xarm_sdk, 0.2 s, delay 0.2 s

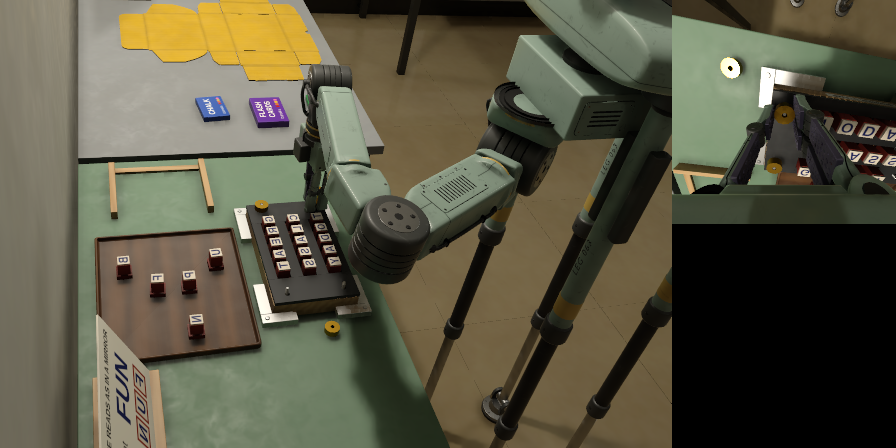R 519 -167 59, 0 0 -100, -15 99 0, 23. Base. Camera 881 838 879, -30 -71 -63, -95 28 14
arm.set_servo_cartesian([519.0, -166.6, 59.4, -179.9, 0.0, -171.2])
arm.set_gripper_position(165)
base.move(0.0, 0.0, 0.0)

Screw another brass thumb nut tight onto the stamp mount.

arm.set_servo_cartesian([518.9, -166.4, 59.3, -180.1, 0.4, -226.0])
arm.set_gripper_position(126)
base.move(-0.1, -0.1, 0.0)
